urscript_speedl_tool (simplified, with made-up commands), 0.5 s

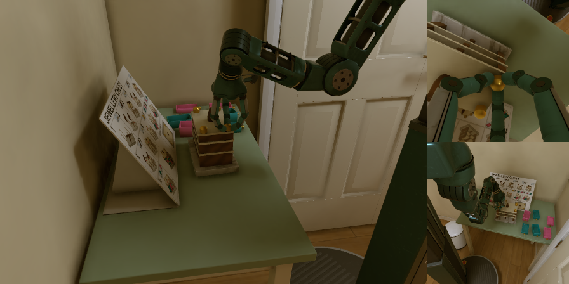R 39 382 774, -1 100 0, 13 0 -99, 15, tips 0 -15 151, 13 7 151, -15 8 152. Base. Camera 1331, 0 49 87, 100 1 0

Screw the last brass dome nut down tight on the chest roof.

speedl(in_tool([-0.002, -0.003, -0.009, 0.00, 0.01, -1.18]), a=5)
rq_move(221)
set_thumb([0.000, -0.041, 0.019])
set_index([0.048, 0.028, 0.030])
set_middle([-0.051, 0.029, 0.029])
set_base([0.000, 0.000, 0.000])
